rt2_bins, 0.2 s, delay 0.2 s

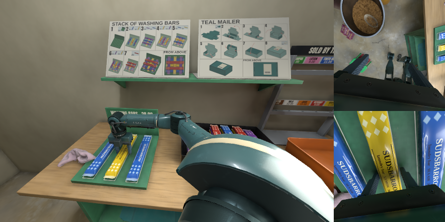R 541 -313 31, 1 0 -100, -87 -50 -1, 59. L 423 228 361, 0 0 -100, 0 -100 0, 110. Base. Head -55 26. Camera 82 -75 507, 52 -74 -44, -82 -57 0

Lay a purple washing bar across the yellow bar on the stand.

0 116 123 146 128 128 128 119 128 128 128 128 128 128 0 128 128 128 128 128
